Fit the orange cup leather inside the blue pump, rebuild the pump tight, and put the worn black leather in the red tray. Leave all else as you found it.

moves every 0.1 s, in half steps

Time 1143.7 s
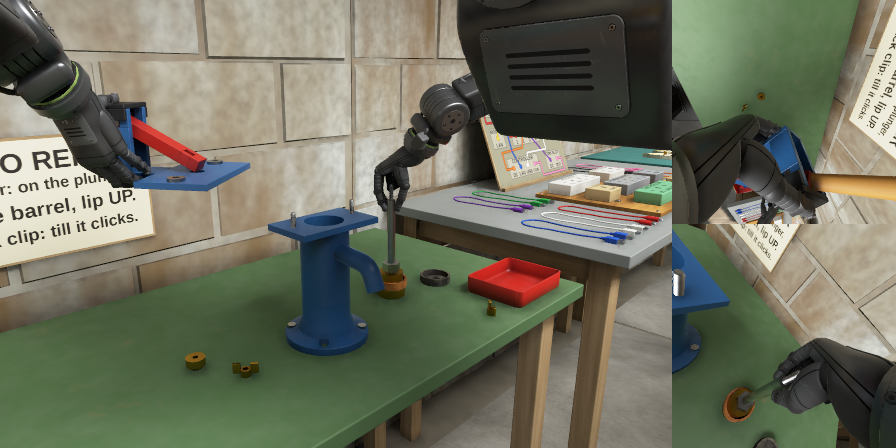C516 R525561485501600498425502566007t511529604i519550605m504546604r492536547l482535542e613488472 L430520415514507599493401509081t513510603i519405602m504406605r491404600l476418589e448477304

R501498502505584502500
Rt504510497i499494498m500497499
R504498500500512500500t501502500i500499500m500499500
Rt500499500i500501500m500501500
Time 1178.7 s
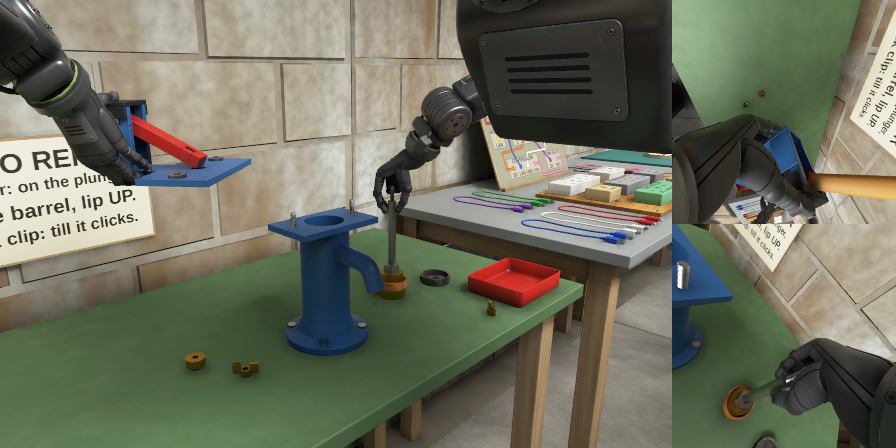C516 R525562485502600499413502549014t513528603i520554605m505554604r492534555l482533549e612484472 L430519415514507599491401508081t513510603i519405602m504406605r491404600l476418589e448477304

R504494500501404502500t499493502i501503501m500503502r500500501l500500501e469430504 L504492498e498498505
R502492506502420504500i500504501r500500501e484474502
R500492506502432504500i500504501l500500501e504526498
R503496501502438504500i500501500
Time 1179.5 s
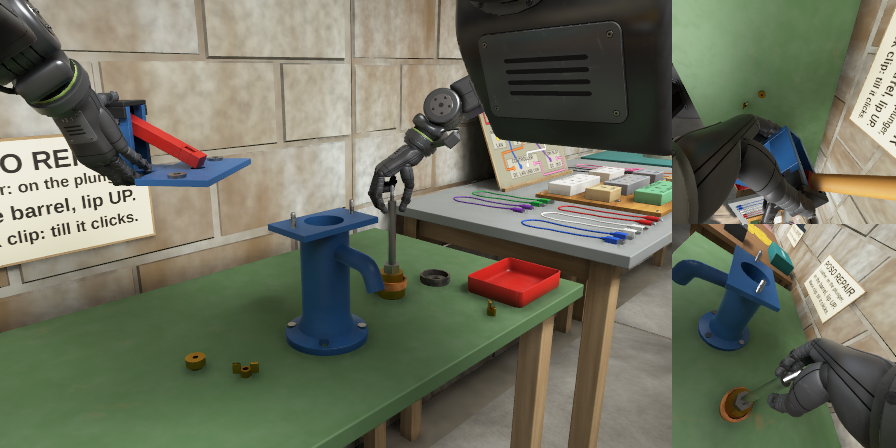C516 R525562486500600500401500488022t513522605i520556605m505556605r492534556l482533550e612484472 L430519415514507599491401508081t513510603i519405602m504406605r491404600l476418589e448478304

Rt500501500
Rt500504500i500498500m500497500
Rt500506500i500496500m500495500
Ri500496500m500494500
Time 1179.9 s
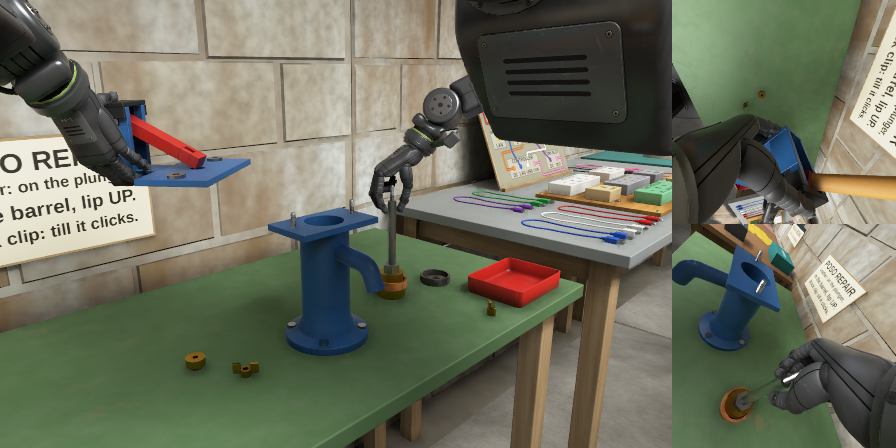C516 R525562486501600500401501488017t513525605i520555605m505554606r492534556l482533550e612484472 L430519415514507599491401508081t513510603i519405602m504406605r491404600l476418589e448478304

Rt500505500i500495500m500494500
Rt500504500i500495500
Rt500505499i499498500m500498499
R506498498t502515494i499494497m500494496r500500498l500500498
Rt503524489i498490495m499490494
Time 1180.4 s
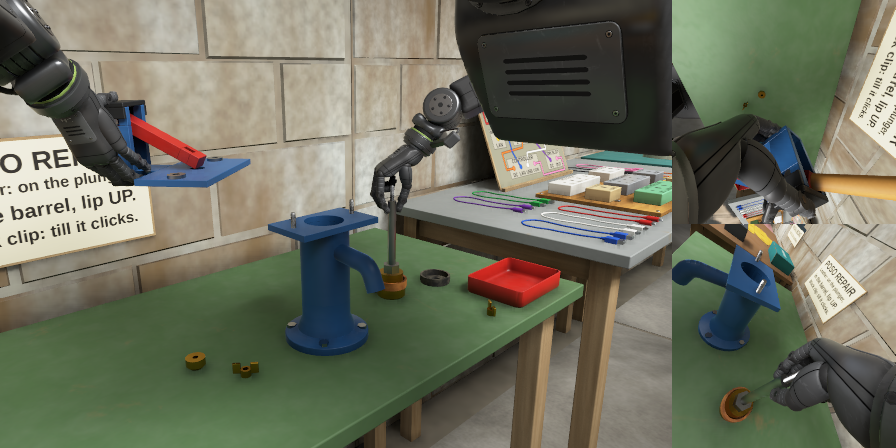C516 R525562486501600500401501488009t512529604i520551605m505549605r492534555l482533549e612484472 L430519415514507599491401508081t513510603i519405602m504406605r491404600l476418589e448478304

Rt503525488i498488495m499488494r500500497l501500498
Ri498487495l501501498
Rr500500498
Ri497486495r500500498l500500498
Rr500500498l500500498
hold
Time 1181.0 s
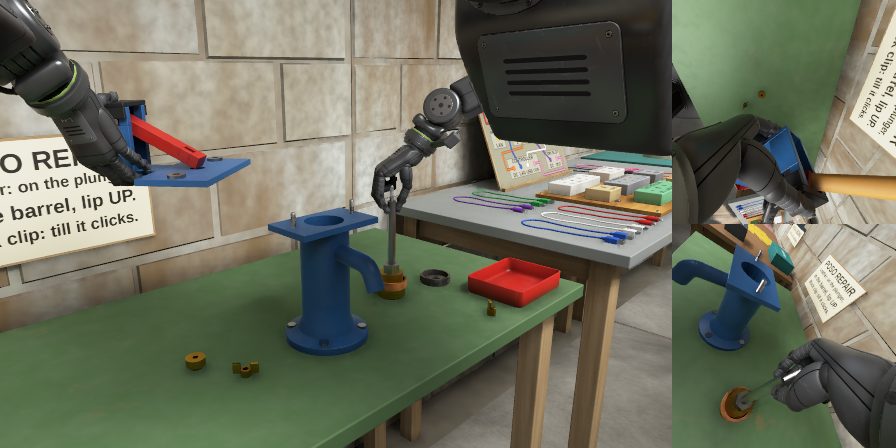C516 R525562486500600500401500488007t513531604i520552605m504548604r492534550l482534545e612484472 L430519415514507599491401508081t513510603i519405602m504406605r491404600l476418589e448478304

Rr500500498l500500498
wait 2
Ri497485494r500501498l500501499
hold
Rt503525488i497484494
R504498498m500489495r499501499l500501499
R504500498500502500500
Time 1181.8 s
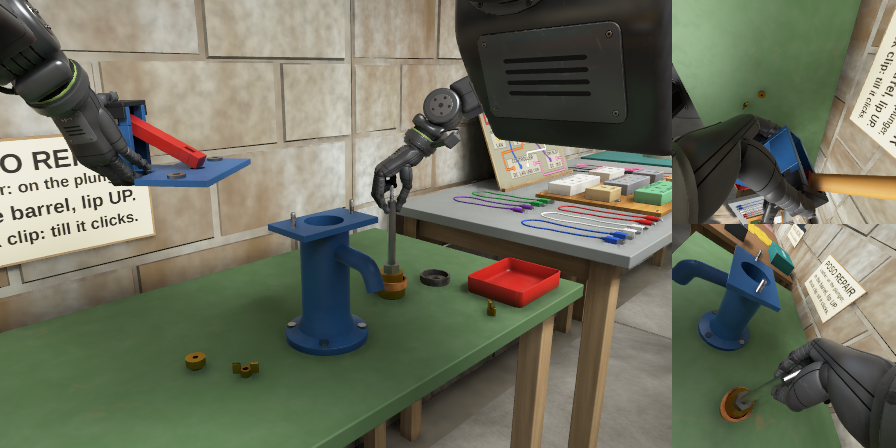C516 R525562486500600500401500488006t512531604i520552605m504547605r492535547l482535543e612484472 L430519415514507599491401508081t513510603i519405602m504406605r491404600l476418589e448478304

Rm500489494r500501500
R504500498500512500500
R504500498500528500500
R504500498500540500500
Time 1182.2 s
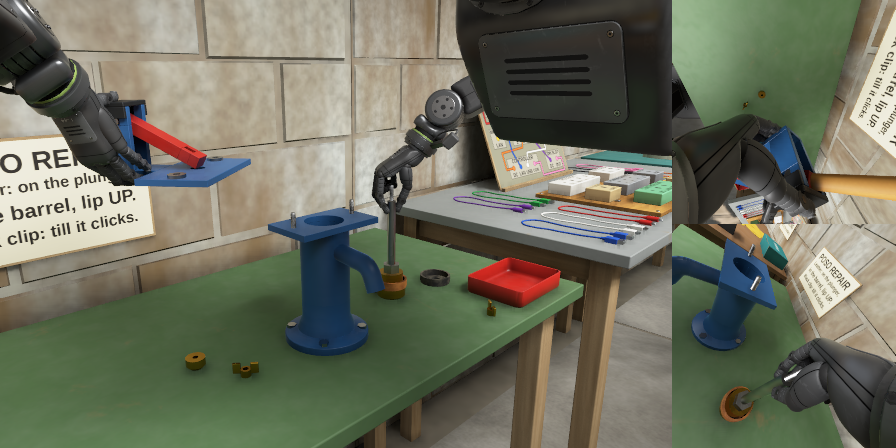C516 R525562486501600500400501498005t512531604i520552605m503546604r492535547l482535542e612482473 L430519415514507599491401508081t513510603i519405602m504406605r491404600l476418589e448478304

R505500496500544500500i498483493m501492496r499501499e490472502
R505500496500544500500
R505500496500546500500
R503500497500546500500
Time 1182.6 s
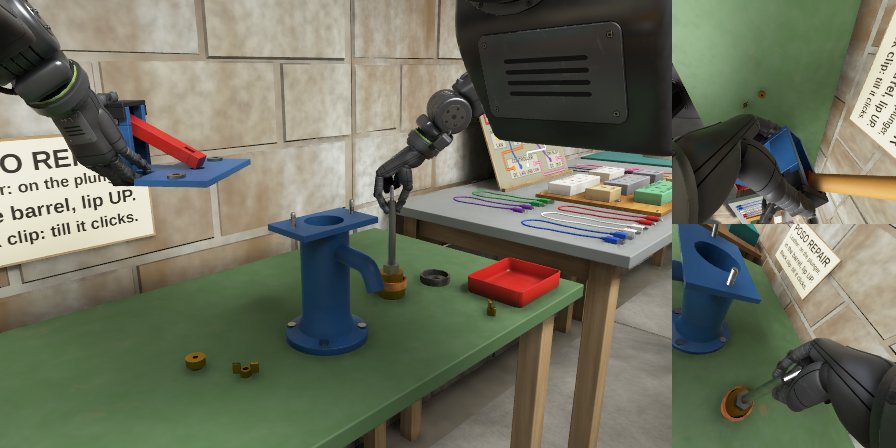C516 R525562486501600500403501524004t511531603i522551605m504545604r491536547l482535542e612479473 L430519415514507599491401508081t513510603i519405602m504406605r491404600l476418589e448478304

R503500497500548500500
R503500497500548500500
R504500498501548502500
R504500498501536502500
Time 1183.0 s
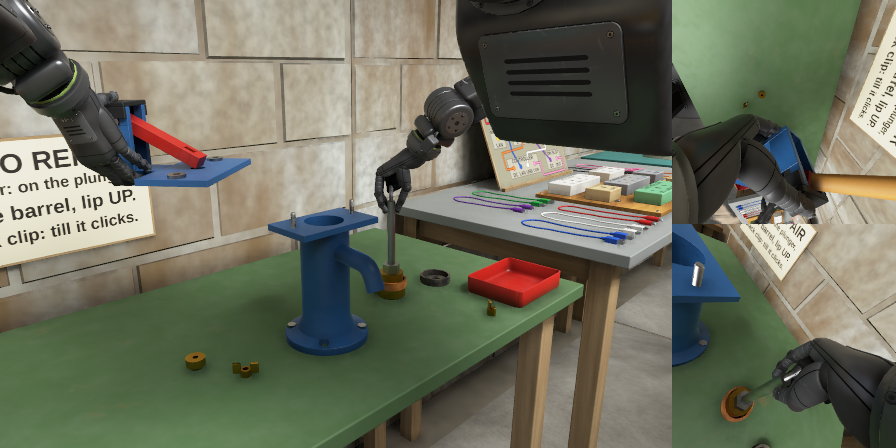C516 R525562486500600500413501550004t510532603i522551605m504546604r491536547l482535542e614484472 L430519415514507599491401508081t513510603i519405602m504406605r491404600l476418589e448478304

Rt506525488i495484493
R504500498500508500500
hold
Rt507525488i494483492
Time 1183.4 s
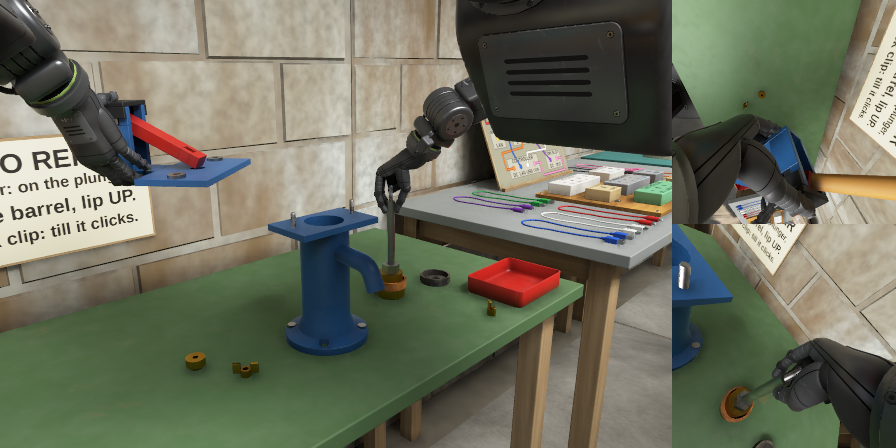C516 R525562486500600500416500555004t511532603i523551605m504545604r491536547l482535542e614485472 L430519415514507599491401508081t513510603i519405602m504406605r491404600l476418589e448478304

hold
hold
Rm501495498
hold
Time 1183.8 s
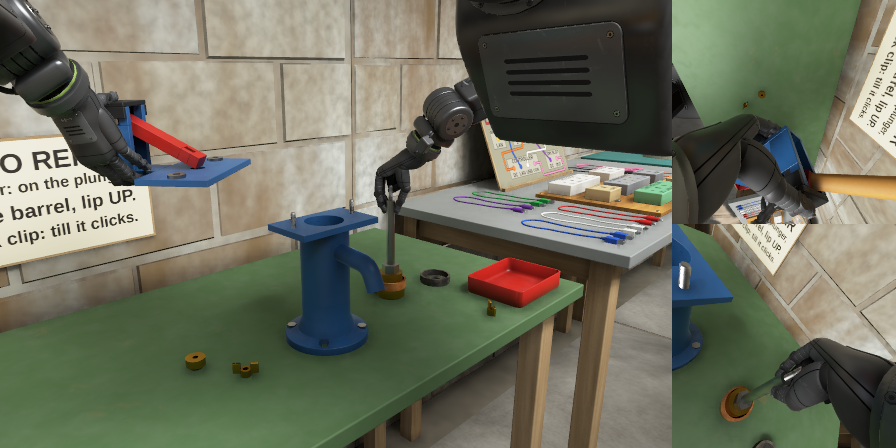C516 R525562486500600500416500555005t514531604i518553605m504543603r491536547l482535542e614485472 L430519415514507599491401508081t513510603i519405602m504406605r491404600l476418589e448478304

hold
Rm500498499
hold
Rt502525488
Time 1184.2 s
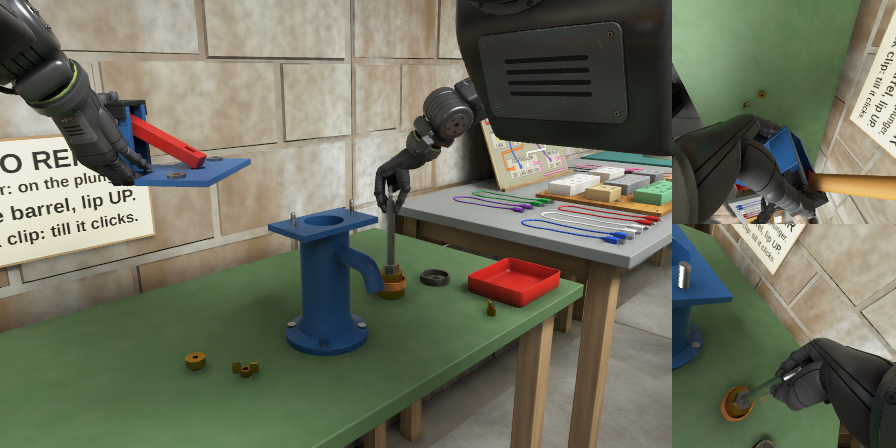C516 R525562486500600500416501555005t515532604i518554605m505543603r491536547l482535542e614485472 L430519415514507599491401508081t513510603i519405602m504406605r491404600l476418589e448478304

hold
R504500498500502500500t501527486i499478491m500497498
hold
R504502498
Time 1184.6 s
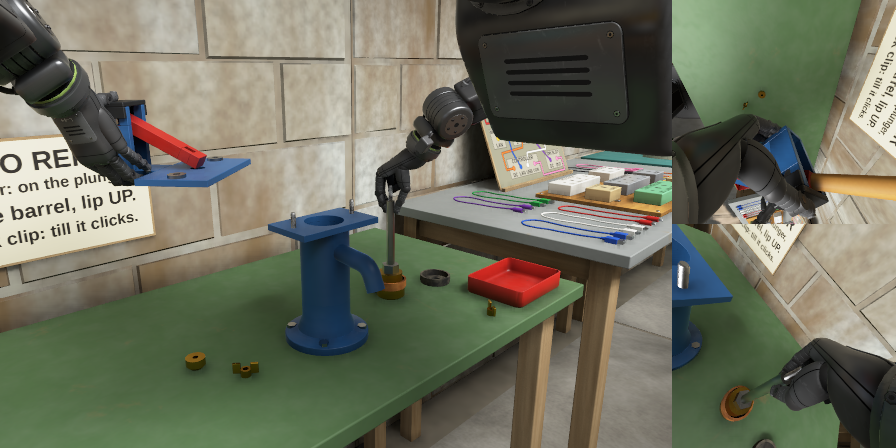C516 R525562486501600500417501555004t514532604i514554605m504543603r491536547l482535542e614486472 L430519415514507599491401508081t513510603i519405602m504406605r491404600l476418589e448478304

hold
R504504500500502500500
Rt500527486m501498499
R504504498500510500500
R504504498500524500500
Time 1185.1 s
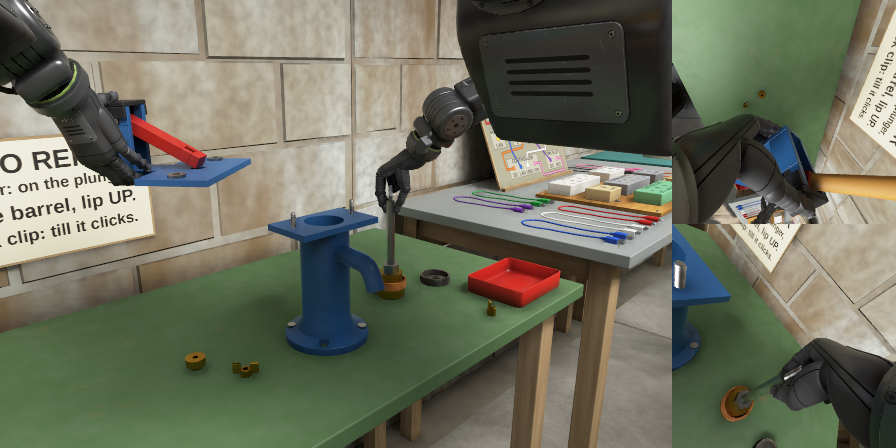C516 R525562486500600500419501558004t514532604i514554605m505543603r491536547l482535542e614486472 L430519415514507599491401508081t513510603i519405602m504406605r491404600l476418589e448478304

R502504499500538500500t498526486i502477490m500499500
R504504498500544500500e482518499
R504504498500546500500
R504504498500546500500t505525488i493480491m500495498
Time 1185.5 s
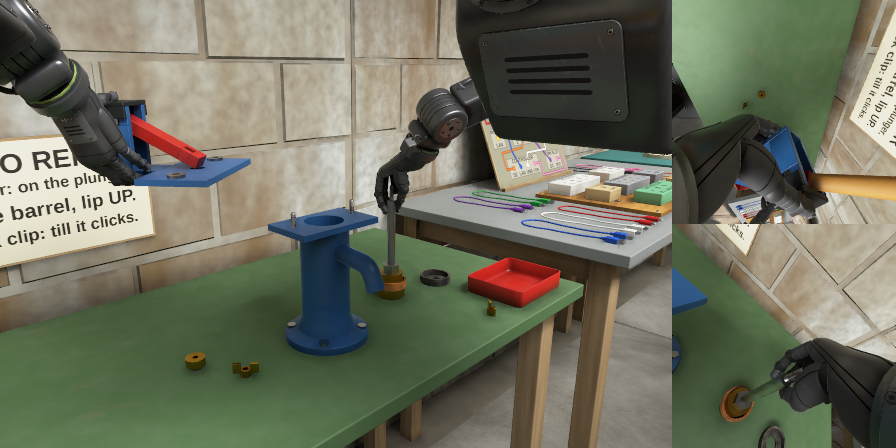C516 R525563486500600499433501574000t505537601i524547604m505545604r491536547l482535542e612489472 L430519415514507599491401508081t513510603i519405602m504406605r491404600l476418589e448477304

R504502498500540500500t511524488i493488496m499487493
R506500498
Ri493487495m498486492
Rt510521490i495483493
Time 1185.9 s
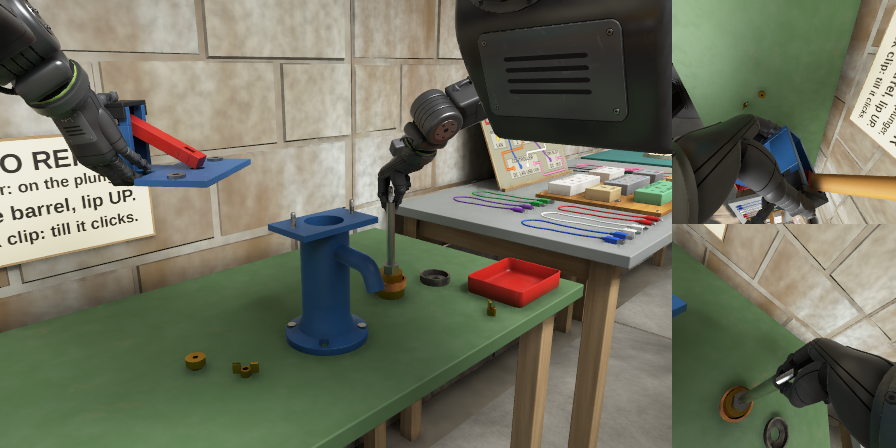C516 R525563486500600499447501585000t508542600i519543603m508547605r491536547l482535542e609491472 L430519415514507599491401508081t513510603i519405602m504406605r491404600l476418589e448477304

Rt508519489i498490495m496484491
Rt506512494i500497499m496487493
Rt505504499i501501501m497490496
Ri500502501
Rt505504499
